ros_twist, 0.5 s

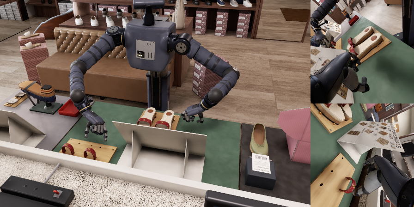R 691 -42 123, 42 3 -91, -7 100 0, 61, tips 15 -5 124, 15 98 125, 6 44 74, -10 40 66, -22 39 60. L 385 374 99, 0 0 -100, -8 100 0, 27, tips 17 -18 106, 16 -77 107, 6 -43 74, -10 -40 66, -21 -39 59. Camera 1548 599 988, -78 -30 -55, -34 94 -1

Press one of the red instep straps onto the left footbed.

right_twist: {linear: {x: 0.069, y: -0.042, z: -0.110}, angular: {x: 0.00, y: -0.04, z: 0.00}}
right_gripper: {position: 0.061}
right_thumb: {thumb_x: 0.000, thumb_y: 0.000, thumb_z: 0.000}
right_index: {index_x: 0.000, index_y: 0.000, index_z: 0.000}
right_middle: {middle_x: 0.000, middle_y: 0.000, middle_z: 0.000}
right_ring: {ring_x: 0.000, ring_y: 0.000, ring_z: 0.000}
right_little: {little_x: 0.000, little_y: 0.000, little_z: 0.000}
left_twist: {linear: {x: 0.000, y: 0.000, z: 0.000}, angular: {x: 0.00, y: 0.00, z: 0.00}}
left_gripper: {position: 0.027}
left_thumb: {thumb_x: 0.000, thumb_y: 0.000, thumb_z: 0.000}
left_index: {index_x: 0.000, index_y: 0.000, index_z: 0.000}
left_middle: {middle_x: 0.000, middle_y: 0.000, middle_z: 0.000}
left_ring: {ring_x: 0.000, ring_y: 0.000, ring_z: 0.000}
left_little: {little_x: 0.000, little_y: 0.000, little_z: 0.000}
